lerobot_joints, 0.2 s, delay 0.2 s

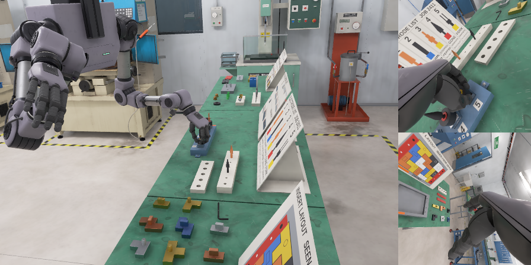R joints 25 32 122 -7 -104 -1, 483 -506 443, 2 -58 -82, 96 -23 19, 96, tips 15 -12 123, 26 105 124, 5 106 125, -16 106 122, -40 102 103. L joints -21 6 117 8 -59 -3, 364 285 62, 1 0 -100, -100 10 -1, 17, tips 16 -31 123, 21 -58 123, 5 -68 125, -12 -43 56, -28 -40 50. Torso joints 613. Base. Camera 1120 -871 666, -51 78 -38, 85 53 -6
{"right_j1.pos": 25.1, "right_j2.pos": 32.0, "right_j3.pos": 122.0, "right_j4.pos": -6.7, "right_j5.pos": -103.8, "right_j6.pos": -1.5, "right_grip.pos": 100, "right_thumb_x.pos": 15.0, "right_thumb_y.pos": -12.0, "right_thumb_z.pos": 123.1, "right_index_x.pos": 25.9, "right_index_y.pos": 105.4, "right_index_z.pos": 124.4, "right_middle_x.pos": 5.0, "right_middle_y.pos": 106.2, "right_middle_z.pos": 125.3, "right_ring_x.pos": -16.1, "right_ring_y.pos": 106.2, "right_ring_z.pos": 121.7, "right_little_x.pos": -39.7, "right_little_y.pos": 102.0, "right_little_z.pos": 103.2, "left_j1.pos": -20.8, "left_j2.pos": 6.3, "left_j3.pos": 117.2, "left_j4.pos": 7.8, "left_j5.pos": -58.9, "left_j6.pos": -3.2, "left_grip.pos": 17, "left_thumb_x.pos": 15.8, "left_thumb_y.pos": -31.1, "left_thumb_z.pos": 122.7, "left_index_x.pos": 21.4, "left_index_y.pos": -57.5, "left_index_z.pos": 123.0, "left_middle_x.pos": 5.0, "left_middle_y.pos": -67.7, "left_middle_z.pos": 125.2, "left_ring_x.pos": -11.8, "left_ring_y.pos": -42.7, "left_ring_z.pos": 55.6, "left_little_x.pos": -27.8, "left_little_y.pos": -40.2, "left_little_z.pos": 50.3, "t1.pos": 613.1, "forward.pos": 0.0, "left.pos": 0.0, "turn_left.pos": 0.0}

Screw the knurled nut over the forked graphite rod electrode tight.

{"right_j1.pos": 25.1, "right_j2.pos": 31.7, "right_j3.pos": 122.0, "right_j4.pos": -6.9, "right_j5.pos": -103.8, "right_j6.pos": -1.6, "right_grip.pos": 100, "right_thumb_x.pos": 15.0, "right_thumb_y.pos": -11.9, "right_thumb_z.pos": 123.1, "right_index_x.pos": 25.9, "right_index_y.pos": 105.4, "right_index_z.pos": 124.4, "right_middle_x.pos": 5.0, "right_middle_y.pos": 106.2, "right_middle_z.pos": 125.3, "right_ring_x.pos": -16.1, "right_ring_y.pos": 106.2, "right_ring_z.pos": 121.8, "right_little_x.pos": -39.7, "right_little_y.pos": 102.0, "right_little_z.pos": 103.2, "left_j1.pos": -20.9, "left_j2.pos": 4.9, "left_j3.pos": 116.5, "left_j4.pos": 2.2, "left_j5.pos": -58.4, "left_j6.pos": 3.3, "left_grip.pos": 18, "left_thumb_x.pos": 15.8, "left_thumb_y.pos": -30.1, "left_thumb_z.pos": 122.8, "left_index_x.pos": 21.4, "left_index_y.pos": -57.8, "left_index_z.pos": 122.1, "left_middle_x.pos": 5.0, "left_middle_y.pos": -68.9, "left_middle_z.pos": 125.3, "left_ring_x.pos": -11.7, "left_ring_y.pos": -42.7, "left_ring_z.pos": 55.5, "left_little_x.pos": -27.6, "left_little_y.pos": -40.3, "left_little_z.pos": 50.3, "t1.pos": 613.0, "forward.pos": -0.1, "left.pos": 0.0, "turn_left.pos": 0.0}
